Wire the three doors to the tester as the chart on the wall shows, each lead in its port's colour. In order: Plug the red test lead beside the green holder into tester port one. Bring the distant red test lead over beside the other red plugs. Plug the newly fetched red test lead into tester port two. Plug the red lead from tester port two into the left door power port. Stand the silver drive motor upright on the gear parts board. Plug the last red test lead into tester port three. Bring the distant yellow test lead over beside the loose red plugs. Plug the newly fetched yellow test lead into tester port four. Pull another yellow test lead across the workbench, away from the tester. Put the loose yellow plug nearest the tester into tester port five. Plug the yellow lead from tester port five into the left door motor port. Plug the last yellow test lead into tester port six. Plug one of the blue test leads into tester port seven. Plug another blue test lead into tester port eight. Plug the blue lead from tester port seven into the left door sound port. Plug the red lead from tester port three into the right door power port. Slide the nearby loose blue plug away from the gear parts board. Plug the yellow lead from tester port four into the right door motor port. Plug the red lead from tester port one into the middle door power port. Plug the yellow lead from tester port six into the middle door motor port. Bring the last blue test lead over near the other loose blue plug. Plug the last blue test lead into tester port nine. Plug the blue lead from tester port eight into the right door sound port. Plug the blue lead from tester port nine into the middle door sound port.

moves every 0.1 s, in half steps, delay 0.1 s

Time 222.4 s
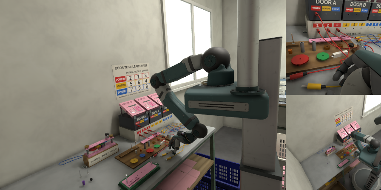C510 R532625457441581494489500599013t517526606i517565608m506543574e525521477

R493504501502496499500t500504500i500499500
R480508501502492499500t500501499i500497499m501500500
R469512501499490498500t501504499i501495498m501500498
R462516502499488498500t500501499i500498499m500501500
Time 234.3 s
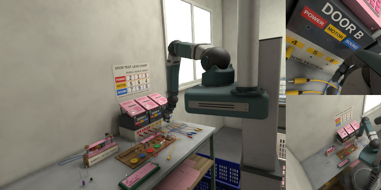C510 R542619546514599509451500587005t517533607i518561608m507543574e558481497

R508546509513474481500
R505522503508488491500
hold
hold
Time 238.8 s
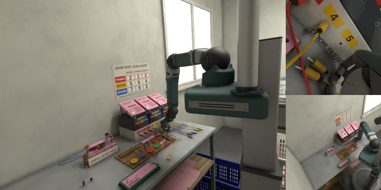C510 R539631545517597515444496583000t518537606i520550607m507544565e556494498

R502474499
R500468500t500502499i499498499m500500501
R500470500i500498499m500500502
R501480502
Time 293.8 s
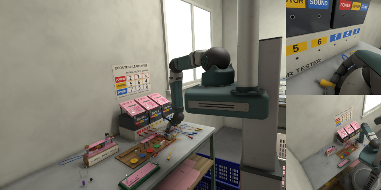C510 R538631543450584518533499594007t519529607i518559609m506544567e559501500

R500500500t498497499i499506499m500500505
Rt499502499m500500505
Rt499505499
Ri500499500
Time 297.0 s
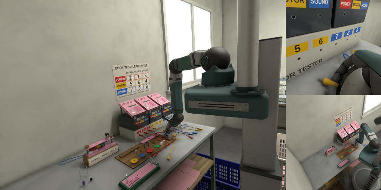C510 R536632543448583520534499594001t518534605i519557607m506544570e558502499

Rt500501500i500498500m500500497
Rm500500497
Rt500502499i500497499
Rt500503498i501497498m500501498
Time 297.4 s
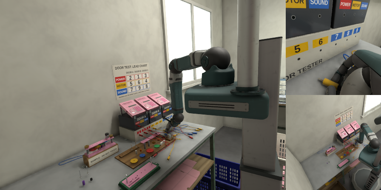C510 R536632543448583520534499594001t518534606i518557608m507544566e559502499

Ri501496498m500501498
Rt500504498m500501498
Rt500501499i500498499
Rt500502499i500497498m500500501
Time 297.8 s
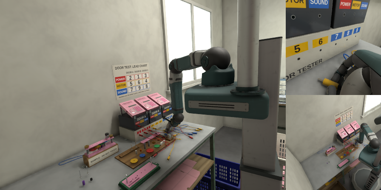C510 R536632543448583520534499594002t518535606i519557608m507545564e559502499

Rt501506498i501494497
R499498498t501509496i502491495
R499486498t501508496m500500499
R498470501t501509496i501491495
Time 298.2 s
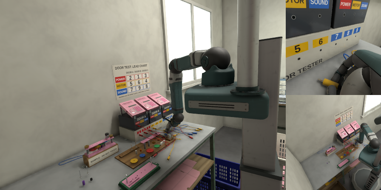C510 R536631543448583519534499594001t517535605i519556607m507545565e558501499

R499460498497502503500m500500498
R499460496494506505500i502491496
R496472493492510509500
R496484490488514513500
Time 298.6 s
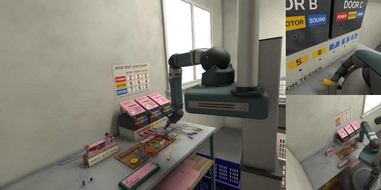C510 R536623542444581519539505592000t517535606i519556608m507545563e558493499

R494490484479520518500
R494490481476524521500
R493492482479524518500
R495494486480522517500
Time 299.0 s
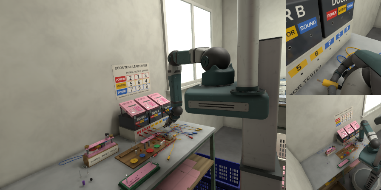C510 R535621539437576517550523583000t517535606i519556608m507545563e557489498

R496494483479524516500
R493494485479524516500
R485500495482518513500
R481508506488512508500
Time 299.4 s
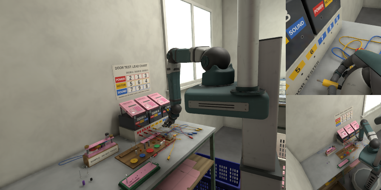C510 R532620536431571517559541569000t517535606i519556608m507545563e555485497

R478514517493504504500
R480516520
R489510512500498500500
hold
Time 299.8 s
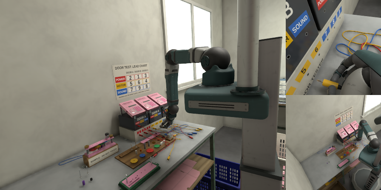C510 R529623539431571516559543568000t517535606i519556608m507545563e554488497

hold
R498500501494502500500
R495500504490506501500
R492498509482508500500
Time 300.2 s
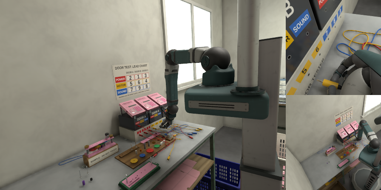C510 R528623540431571514560545565000t517535606i519556608m507545563e553488497

R489498512477510498500
R489498512477510498500t503510495i501490494
R491500511483508499500t503509496
R492498509492506499500i501491495
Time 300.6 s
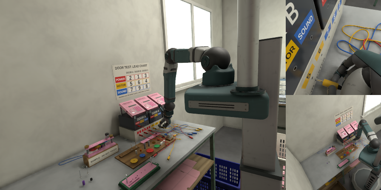C510 R526623542432573509565554554000t518535606i519556608m507545563e553486496

R492498509497502500500
R492500507
R494500505
R495500507
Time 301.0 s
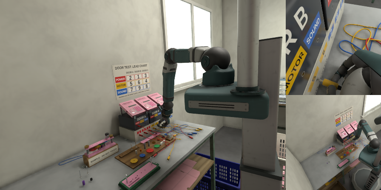C510 R525623543432573508565555552000t518535606i518556608m507545563e552486496

R494500508500500500500t502511495i502489494
Rt503513494i503487492
Rt503515492i503485490
Rt504517491i504484489
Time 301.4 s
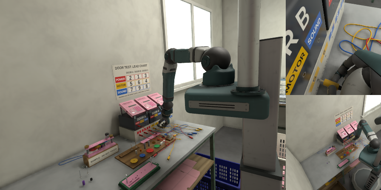C510 R525623543432573508565555552000t517535605i519556608m507545563e552486496

Rt504518490i504482488
Rt504519489i504481487
R498498504
R501498502
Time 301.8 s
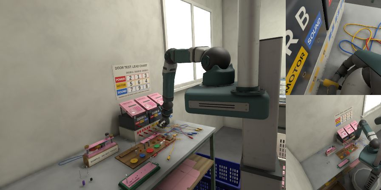C510 R525623543432573508565555552000t517536605i519556608m507545563e552486496

R500500500
hold
hold
hold
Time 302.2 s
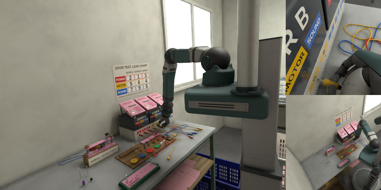C510 R525623543432573508565555552000t518536606i519556608m507545563e552486496

hold
hold
R501500502500494497500
R504498502500488494500
R504498499
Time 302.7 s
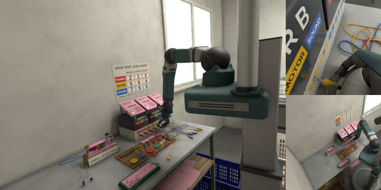C510 R525623543434575505564553555000t518535606i519556608m507545563e552486496

R502500496502496499500t503516491i504485489m500500499
Rt502512494i502488492m500501498
Rt502508496i502491494
Rm500501500
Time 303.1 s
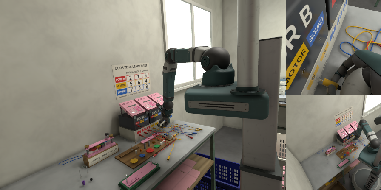C510 R525623543434575505564553556001t518535606i520556608m507546561e552485496

Rm500500501
hold
hold
hold
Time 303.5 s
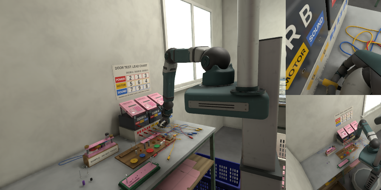C510 R525623543434575505564553556001t519535606i519556608m507546562e552485496

R501498502503496500500
R500498503504496499500
R497498503
R495500504
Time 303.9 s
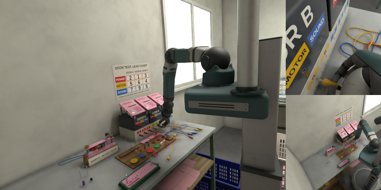C510 R525622543434575505563551559001t519535606i519556608m507546562e553485496

R495500504
R497500503
R495500504500500500500t502510496
Rt502509497
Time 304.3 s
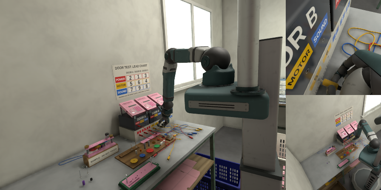C510 R524622544434575505563551559001t518535606i519556608m507546562e552486496

Rt502510496
Rt502512495i502489493
Rt502514493i503487491
Rt502516491i502484488
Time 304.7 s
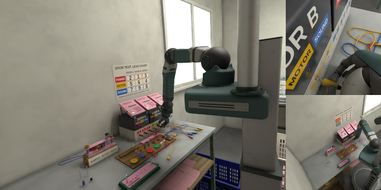C510 R525623544434575505563552558000t518536606i520557608m507546562e552486496

Rt503518490i501481486
R495500504497500500500t504516491i503483488
R492498509493500498500t503511495i502487492m500500499
R488498513t503509496i502489494
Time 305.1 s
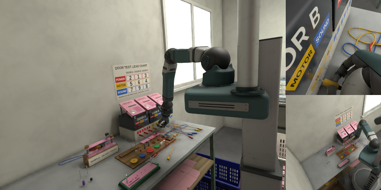C510 R524622544434575503563552557000t518536606i519556608m507546562e552486496

R486500515501500502500t503511494i502487492m500499500
R485502516505500503500t504514493i503485490
R483502517507498502500t504516492i503484489m500500501
R485500519508498503500t504518491i503482487
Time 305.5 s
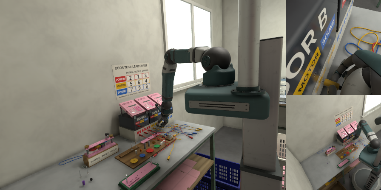C510 R522623546434575505562552558000t517536605i519556608m507545562e551487496

R491502514508500503500t505519489i505481486
Rt503519488i504481487
hold
Rt503519489
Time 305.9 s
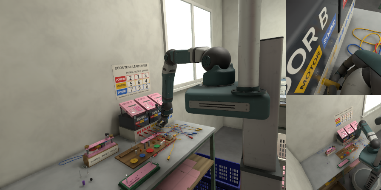C510 R522623546432573507562551560000t517536605i519556607m507545562e551488496

hold
Rt503517490i504483489
R492500509503498500500t502508496i502492496
R494500508t500499500i500500501
R497500505t500497500i500502500
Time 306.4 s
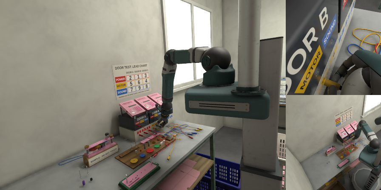C510 R522623546432573508562551560000t517535605i519556608m507545562e551488496

R500502503t500495500i499504500
R500502500t501492502i499508499m500499504
Rt501492503m500499506
Rt501498501m500500506
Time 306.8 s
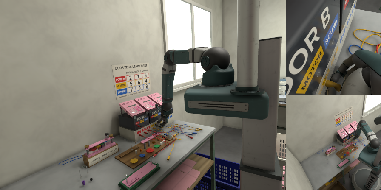C510 R522623546432573508561550561012t517527607i518564607m507544566e551488496

Rm500500506
Rt500500499i499503500m500499505
R509494498500502500500t498486503i497515503m500499505
R519484494500504500500t498484511i497522516m500500502
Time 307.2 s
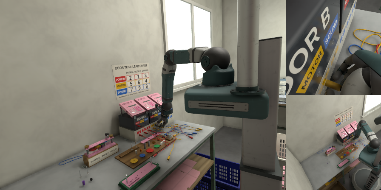C510 R522623546432573508561550561014t517527606i517567607m507544572e552487496

R529476488500506500500t499481516i499516515m500500502
R535472483500506500500
R538472477500506500500i501503503
R537474473
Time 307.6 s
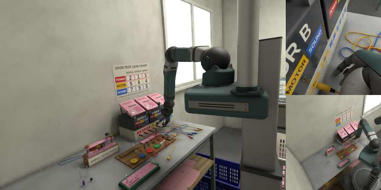C510 R529617543433573511564550558045t516505623i516587624m507544575e555481496

R540484460506494495500t499499500
R541494446515478490500
R546504422525462480500
R552506404537448473500
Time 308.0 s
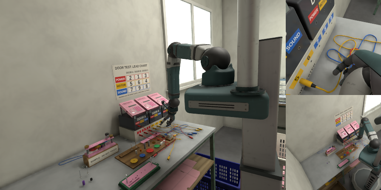C510 R539615532437577509558539571047t515504623i516589624m507544575e559477496

R554512397542444466500
R549520401541448465500
R535524424530462471500
R522524452520476480500
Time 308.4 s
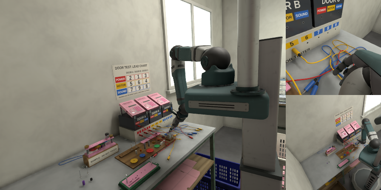C510 R549618514452587511536508593047t515504623i516589624m507544575e562487499

R510518475511488491500
R504510489
hold
R500500500500500500500
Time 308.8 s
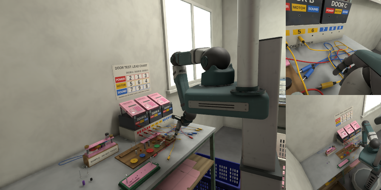C510 R551621510457589514529499596047t515504623i516589624m507544575e562492500

hold
R501500510504500499500
R503502524510498499500
R506502540516498497500
R509502553523498496500
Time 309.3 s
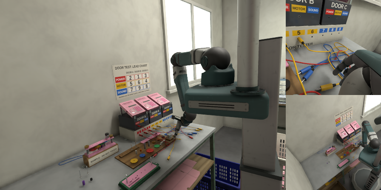C510 R552621514457588519528493596047t515504623i516589624m507544575e563494500

R510510545520498496500
R505522527511500498500
R497524518504500499500
R490516522502498499500
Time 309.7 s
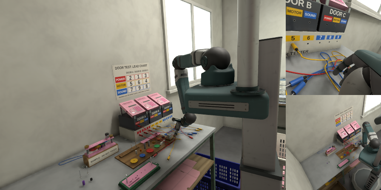C510 R553624521459587527527483595047t515504623i516589624m507544575e565500501

R485508529
R485502534500498500500
R488502537
R490502540t498501500
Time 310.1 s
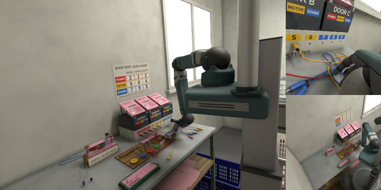C510 R550626527459587527525483595048t516504623i516589624m507544575e564499501

R496502535
R498502528
R500502518
Rt497501500
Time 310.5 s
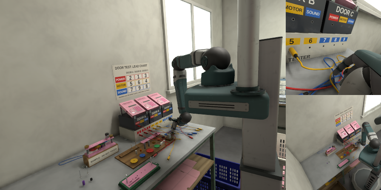C510 R548626534459587526525483595047t516504623i516589624m507544575e564498501

hold
hold
R504488499t498503497i499495492
R508478493498502501500t500509490i500488483
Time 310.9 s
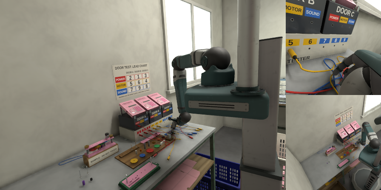C510 R548625534459587526526483595045t514505623i515587623m507544575e564497501

R522486476488508505500t502511484i501489484
R534502454478514506500t502510486i502491491
R534510454480514504500t501509492i501491498
R526512466484510503500t501510497i501489500
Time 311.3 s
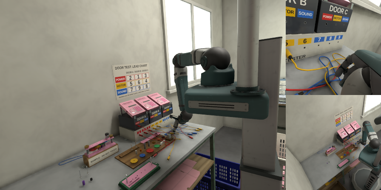C510 R554624527458588520533495594025t516518607i517573608m507544575e567493501

R514508483490506501500t501511499i500495500
Rt500507500i500498500
Rt500500499i501496498m500500499
Rt500498500i500498500
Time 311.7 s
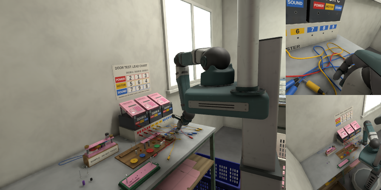C510 R556625524458589517536499593012t517528606i517566607m507544574e568493501

Rt501500500
R497500500t501502501i500500501
R487504503500496500500t500505499i501494498
R476510505500494500500t499500500i500499500
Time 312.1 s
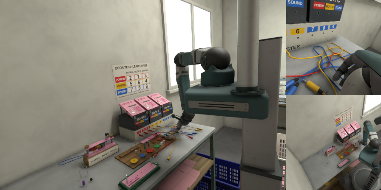C510 R554625525458589517535499594010t518528606i518564607m507543574e567493501

R467516508500492500500t500501500i500501500m500500501
R467520508500492500500
R477524504
R490524501500498500500
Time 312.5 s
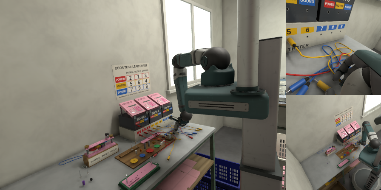C510 R549629526457589515530499595010t518529606i518565607m507543575e563497501

R497518500
R500510500
hold
hold
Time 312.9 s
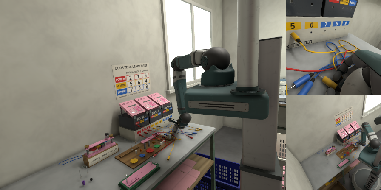C510 R548632526457589515530499595009t518530606i518565607m507543575e563499500

Rt499505501i500496501
R497502500
Ri500495500
R499504498t500502500i501495500
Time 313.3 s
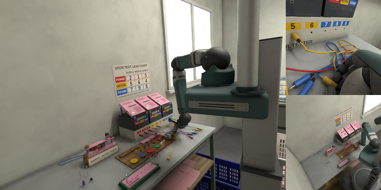C510 R548632526457589514530499595004t518534606i518561608m507543575e563499500

R499504498i501495500
R497504500500498500500t500498500i500499500
Rt500500499i500497498m500500499
R499504498t500503498i501495497m500500497
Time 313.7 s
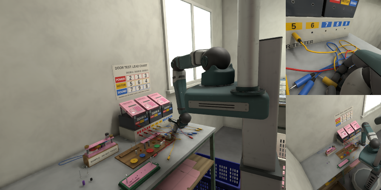C510 R548632526457589514529499596003t518534606i518559608m507543574e562499500

Rt500505498i501494497
Rm500500497
Ri501495498m500500497
Rm500500497
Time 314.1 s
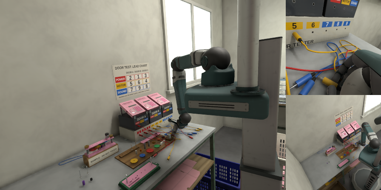C510 R547632526457589514529499596001t518535605i519557607m507544570e562499500

Rm500500497
Rt501510496i502489495m500500497
Rt502517491i503483490m500500497
R499494498t502520489i503481487m500500497
